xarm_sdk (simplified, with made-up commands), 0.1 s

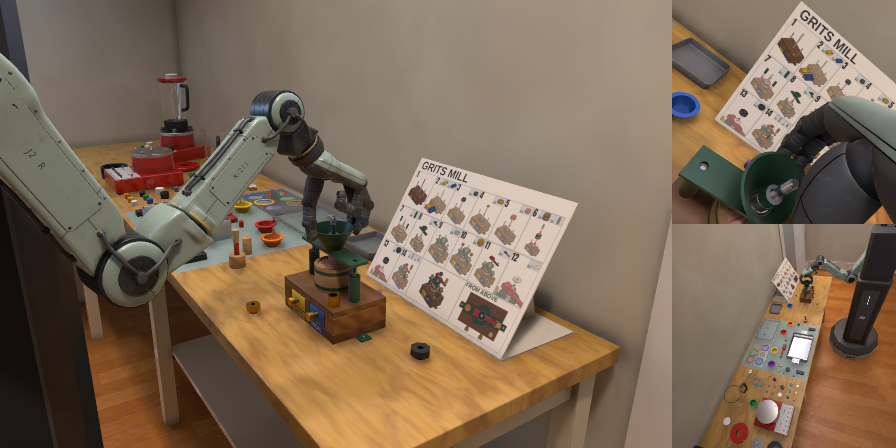R -43 584 969, 0 0 -100, 1 100 0, 71, tips 19 7 149, 31 98 150, 8 96 150, -13 51 68. Base. Camera 815 49 1327, -80 50 -33, 53 85 0
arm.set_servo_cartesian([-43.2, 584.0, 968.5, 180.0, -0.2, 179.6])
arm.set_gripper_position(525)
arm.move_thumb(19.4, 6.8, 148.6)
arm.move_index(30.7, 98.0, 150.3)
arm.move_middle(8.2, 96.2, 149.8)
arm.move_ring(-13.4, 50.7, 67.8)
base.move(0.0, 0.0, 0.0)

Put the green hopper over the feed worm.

arm.set_servo_cartesian([-43.2, 584.1, 965.3, 180.0, -0.2, 179.6])
arm.set_gripper_position(415)
arm.move_thumb(19.9, 19.9, 148.6)
arm.move_index(30.0, 91.6, 150.0)
arm.move_middle(8.1, 89.5, 148.7)
arm.move_ring(-13.4, 50.7, 67.7)
